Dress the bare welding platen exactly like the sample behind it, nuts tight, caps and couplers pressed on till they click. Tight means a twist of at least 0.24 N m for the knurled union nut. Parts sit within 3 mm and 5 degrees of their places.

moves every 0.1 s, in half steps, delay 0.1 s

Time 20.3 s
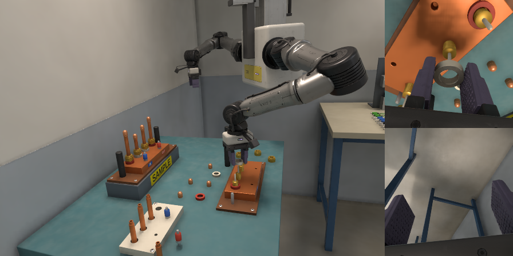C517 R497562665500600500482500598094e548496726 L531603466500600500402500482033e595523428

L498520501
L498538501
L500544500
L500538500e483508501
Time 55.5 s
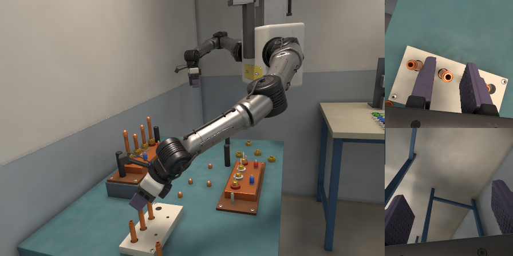C517 R497562665500600500482500598094e548496726 L451603410436576511517500599032e548540441

L500542500500500500468
L500522500
L500508500
hold
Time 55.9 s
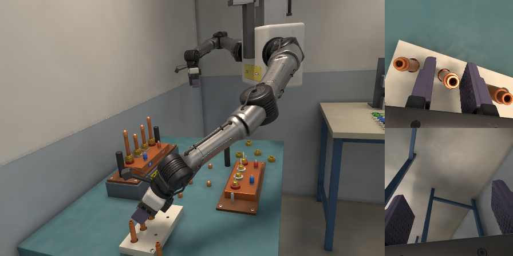C517 R497562665500600500482500598094e548496726 L451612411436576511517499599032e544547446

hold
hold
hold
hold
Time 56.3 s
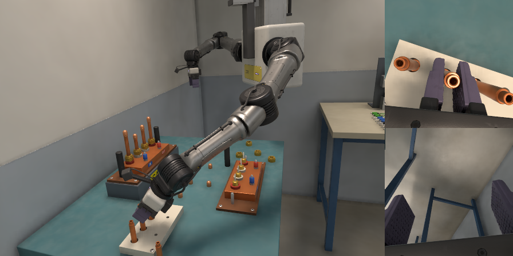C517 R497562665500600500482500598094e548496726 L451612411436576511517500599014e544547446

L500496500
L500476500
L500450500500502500500
L509416505500518500500
L521394515500536500500e539440459
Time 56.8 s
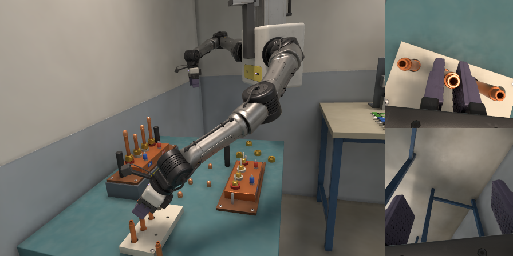C517 R497562665500600500482500598094e548496726 L451607411436576511517500599014e547544443

L549388529500552500500e558438453
L577400543500564500500e572448454
L602424557500570500500e582460459
L617448566502572499500e588468467
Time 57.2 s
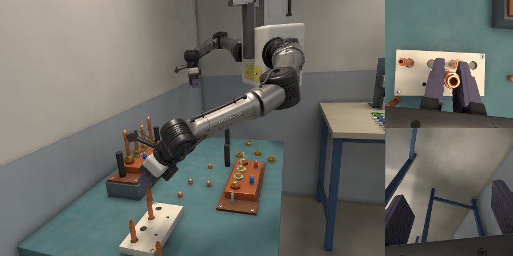C517 R497562665500600500482500598094e548496726 L457588415442577527543501590014e559532434

L626470571502572499500
L629488569502572499500
L632500570502570499500
L633502567502570499500
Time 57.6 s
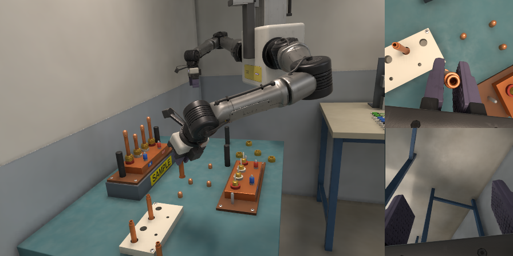C517 R497562665500600500482500598094e548496726 L485579431466577554585501552014e577526429

L632504566502572499500
L629506563502570499500
L613514556502558499500
L590522544501542497500
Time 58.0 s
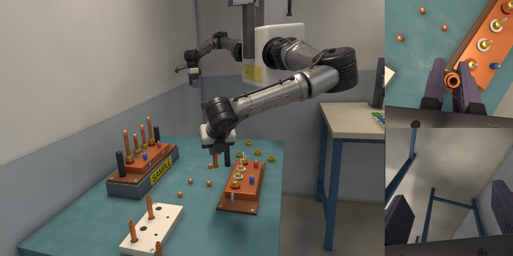C517 R497562665500600500482500598094e548496726 L512580446496577564600501505014e592522427

L557528528501526497500
L530526514502514499500
L510516504
hold
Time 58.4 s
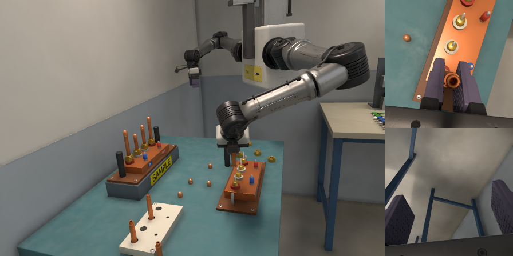C517 R497562665500600500482500598094e548496726 L525585453510576564599500484014e597520427

L500502500
hold
L500502500
L500514500
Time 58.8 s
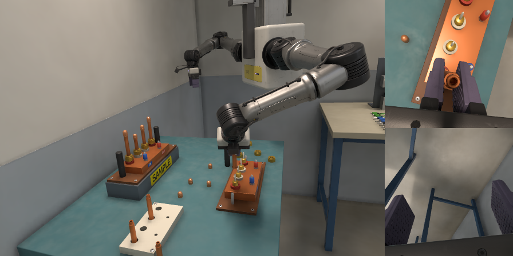C517 R497562665500600500482500598094e548496726 L526586453511576564599500483014e597520427

L500528500
L500530500
L500526500
L499528498
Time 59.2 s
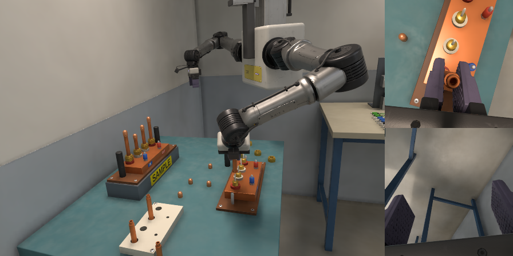C517 R497562665500600500482500598094e548496726 L526590453511576564599500483014e595522427

L499532498
L500532500
L502528499
L500516500
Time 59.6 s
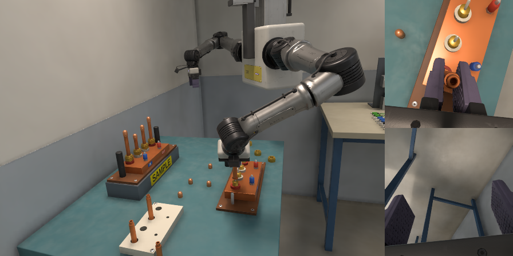C517 R497562665500600500482500598094e548496726 L526597453511576564599500483014e593524428

L500506500
L500504500
hold
L500504500500500500515
L500504500500500500511
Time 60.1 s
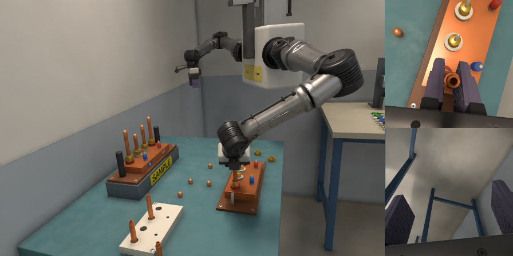C517 R497562665500600500482500598094e548496726 L526598453511576564599500483014e593525428

hold
hold
L500496500
L500482500
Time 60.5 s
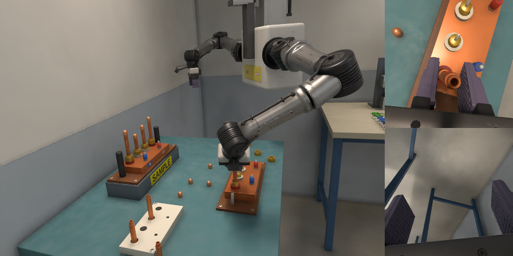C517 R497562665500600500482500598094e548496726 L526599453511576564599500483025e592525428

L500464500
L500446500
L500438500
L500450500
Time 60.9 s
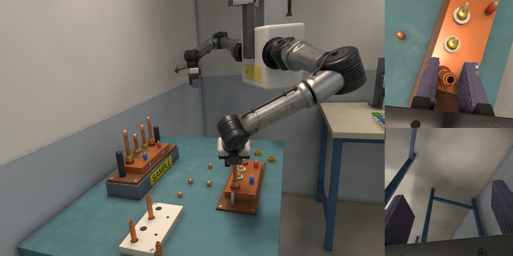C517 R497562665500600500482500598094e548496726 L526592453511576564599500483025e595523428

L500466500500500500500
L501484502
hold
L500500500
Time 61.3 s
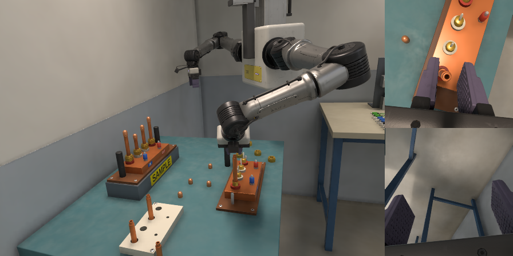C517 R497562665500600500482500598094e548496726 L526584453511576564599500483025e597520427

hold
hold
R500494500e500494500 L500494500e500490500
R500482500e500482500 L500482500e500478500
R500466500e500468500 L500466500e500466500
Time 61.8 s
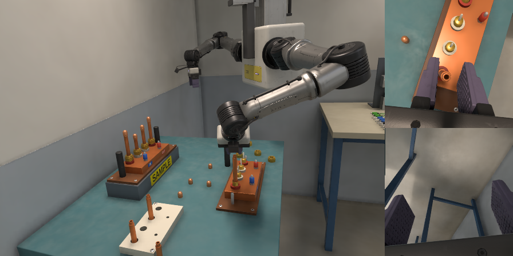C517 R497561665500600500482500598094e548496726 L526584453511576564599500483025e597519427

R500456500e502458499 L500456500e502458499
R500446500e502450499 L500448500e504454500
R500448500e502452499 L500448500e503454501
R500454500e500456500 L500454500e502456499
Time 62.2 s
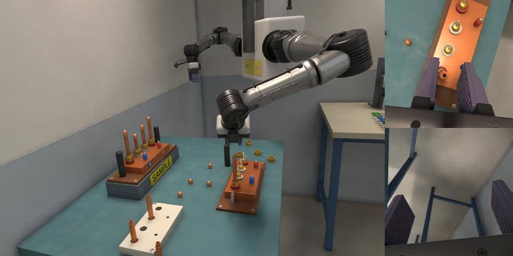C517 R497552665500600500482500598094e548487726 L526575453511576564599500483025e597511427

R500460500e500458500 L500458500e500458500
R500458500e500458500 L500458500e500458500
R500458500e500458500 L500458500e500458500
R500458500e500458500 L500458500e500458500
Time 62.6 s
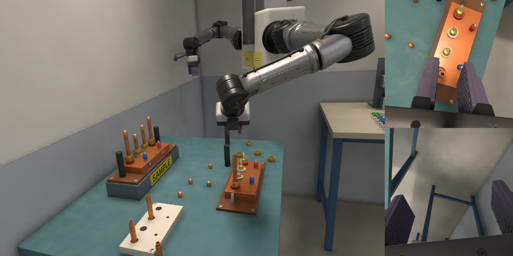C517 R497543665500600500482500598094e548478726 L526565453511576564599500483025e598502427

R500460500e500460500 L500460500e500458500
R500458500e500458500 L500458500e500458500
R500458500e500458500 L500458500e500458500
R500460500e500458500 L500460500e500458500
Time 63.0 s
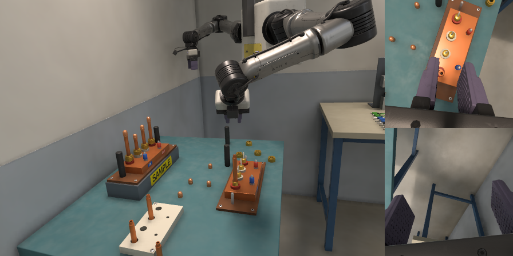C517 R497534665500600500482500598094e548469726 L526556453511576564599500483025e598493427

R500462500e500460500 L500462500e500460500
R500466500e498464501 L498466501e498462501
R500476500e496472502 L500476500e496468500
hold
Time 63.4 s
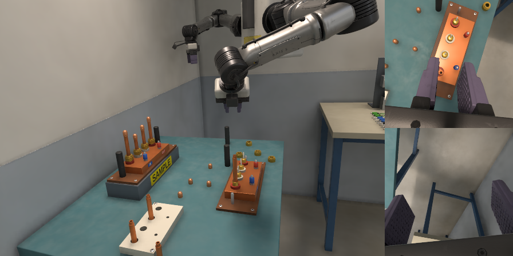C517 R497526665500600500482500598094e548461726 L526548453511576564599500483025e597485427

hold
L500500500
hold
hold
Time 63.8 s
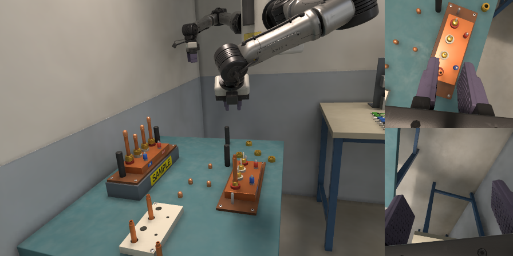C517 R497525665500600500482500598094e548459726 L526547453511576564599500483025e597482427

B500500499
B499501488
B497502471
B496502453
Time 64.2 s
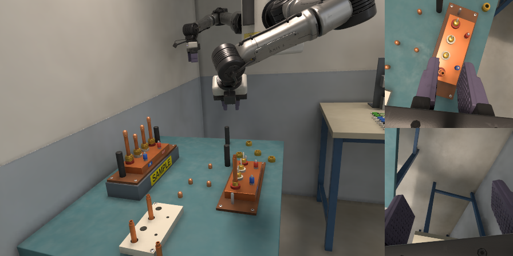C517 R499524667500600500484500599094e550459726 L523547454512576564598500481025e595482427

B495503442
B494503439
B494502444
B496501456
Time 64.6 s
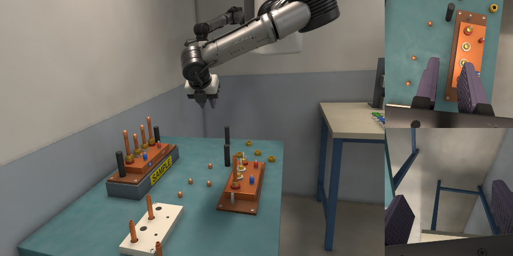C517 R517524680500600500501500600094e575459730 L506547466523576561594500465025e574482428

B498501474
hold
hold
hold
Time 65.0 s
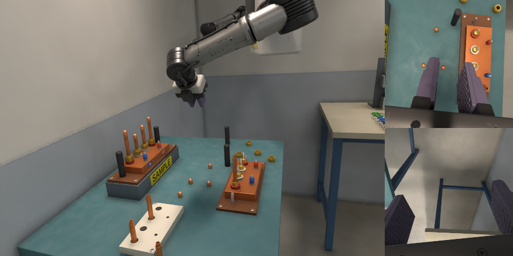C517 R525524684500600500508500600094e590459730 L499547472527576559591500459025e562482429

hold
hold
L512488508500500500524
L529482516500502500500
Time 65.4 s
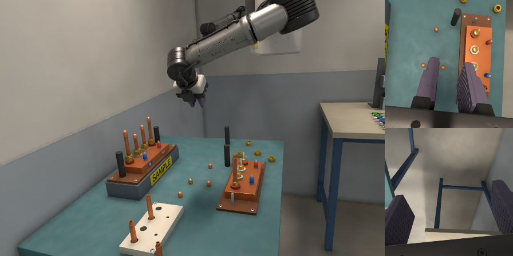C517 R524524684500600500507500600094e589459730 L500547472526576559591500459025e562482429

L557496532500506500500
L583520547500510500500
L600538557500512500500
L606544559500514500500
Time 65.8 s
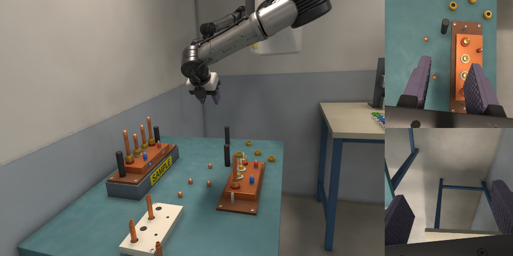C517 R524524684500600500507500600094e589459730 L510547478529576558590500456042e568479428

L606548559500514500500
L606548561500514500500
L606548561502514499500
L606552559502516499500
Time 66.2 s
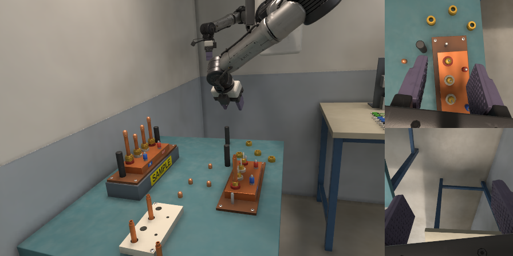C517 R524524684500600500507500600094e589459730 L535558493535577554584500446049e573477428

L602558557500516500500
L598564556500514500500
L592574552500514500500
L586584548500514500500
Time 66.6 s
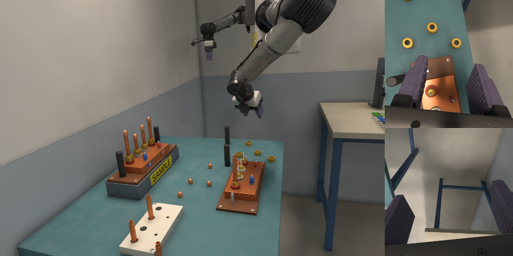C517 R524524684500600500507500600094e589459730 L556571506541576550578500437049e570482428

L576594542500514500500
L566604537500514500500e450596530
L551612528498514501500
L537614521498514501500
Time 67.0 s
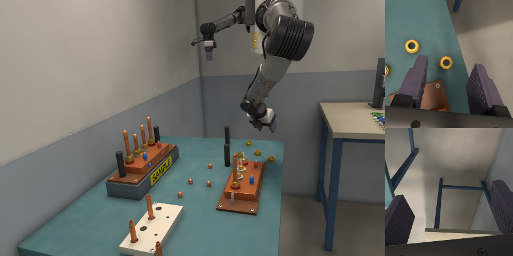C517 R524524684500600500507500600094e589459730 L570589514545576547572500430049e560500432

L526604511500512500500
L515588505500508500500
L504562500
L501540502
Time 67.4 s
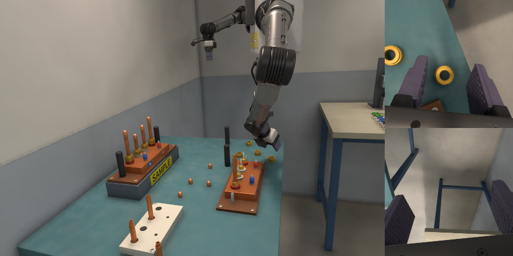C517 R524524684500600500507500600094e589459730 L576611518549576543565500424049e554518440

L500520500
hold
L497500499
hold
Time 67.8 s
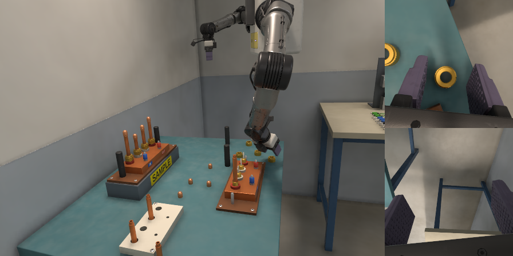C517 R524524684500600500507500600094e589459730 L577617518549576542565500424049e553521443

L500502500
L499518498
L499534498
L498540501e488524518
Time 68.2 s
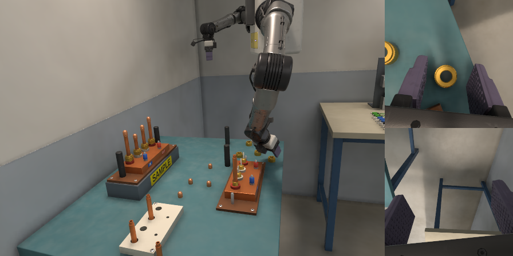C517 R524524684500600500507500600094e589459730 L576619517549576542565500424049e553522443

L500534500500500500460
L500520500498500501460
L500506500498500501460
L500500500500500500460
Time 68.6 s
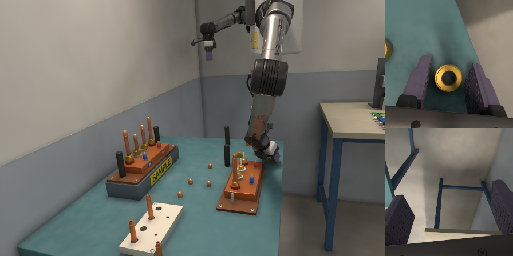C517 R524524684500600500507500600094e589459730 L576625518549577542565500424038e551526446

L499500498500500500466
hold
L500496500
L499480498500502500500
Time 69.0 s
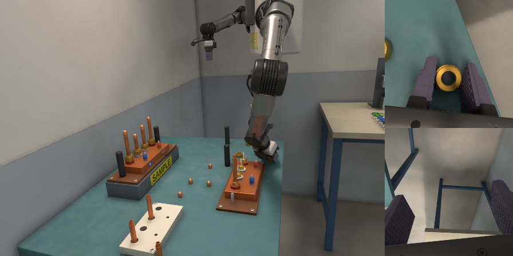C517 R524524684500600500507500600094e589459730 L576625518549577542565500424030e551526446

L495456493500504500500
L484430477500514500500
L469412459500524500500
L452412438502530499500
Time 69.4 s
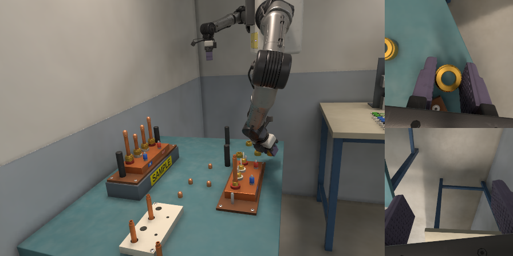C517 R524524684500600500507500600094e589459730 L574614514551577538560500420030e552520442

L440422421501534497500
L430434408499538498500
L424444404500538500500
L423450400500538500500
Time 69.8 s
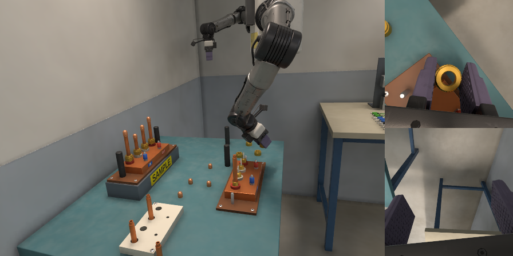C517 R524524684500600500507500600094e589459730 L561598497559577524538500407030e554504435

L420454399499538498500
L420454399499538498500
L420454399500538500500
L420454399500538500500
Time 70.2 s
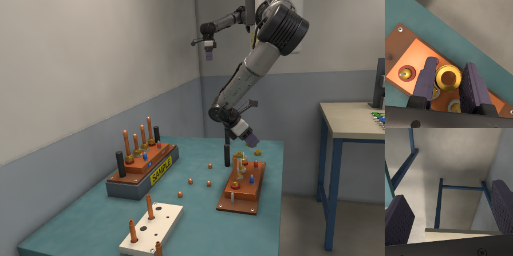C517 R524524684500600500507500600094e589459730 L547589478564577510515500401030e556495432

L422458403499536498500
L431468414499530498500e487484501
L442484429498522501500e486494504
L460502452498512501500e483502505
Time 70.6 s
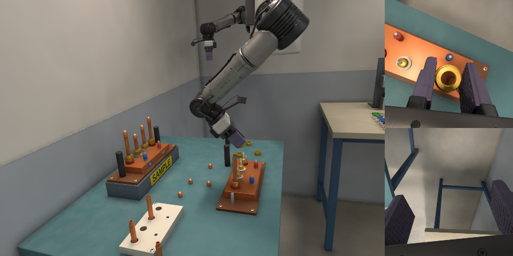C517 R524524684500600500507500600094e589459730 L532581458564576494490501400030e556491432

L481518476500506500500e485510506
L492516491
hold
hold
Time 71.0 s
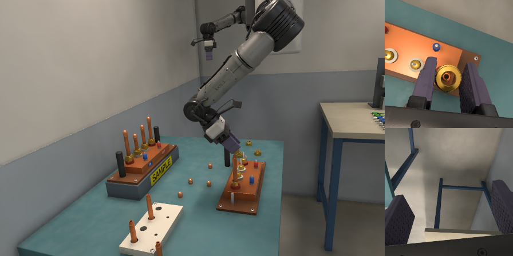C517 R524524684500600500507500600094e589459730 L527582451564577490484500401030e553492432

hold
L498512501
L500526500
L500536500499500498500
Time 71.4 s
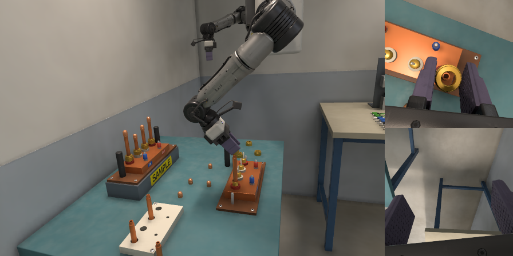C517 R524524684500600500507500600094e589459730 L527583451563577490484500401030e553492433

L500540500
L500540500
L500542500
L500552500
